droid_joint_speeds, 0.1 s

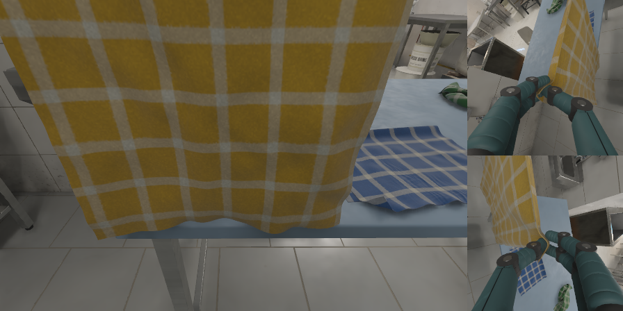R joints 103 76 -45 131 93 -83 85, 390 -116 1256, 63 32 -71, 76 -12 63, 0, tips 0 -3 146, 12 8 148, -12 5 147. L joints 66 60 1 131 88 -98 74, 393 157 1256, 60 -52 -61, -77 -19 -61, 0, tips 0 0 144, 12 -1 147, -12 -4 147. Torso joints 489. Base. Head 0 34. Camera 196 0 1064, 83 0 -56, 0 -100 0

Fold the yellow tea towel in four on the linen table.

[-0.11, 0.06, -0.01, 0.26, -0.03, 0.05, 0.22, 1.00, 0.000, 0.000, 0.000, 0.000, 0.000, 0.000, 0.000, 0.000, 0.000, -0.20, 0.02, 0.07, 0.19, 0.08, 0.00, 0.12, 1.00, 0.000, 0.000, 0.000, 0.000, 0.000, 0.000, 0.000, 0.000, 0.000, 0.000, 0.000, 0.000, 0.00, 0.00, 0.00]
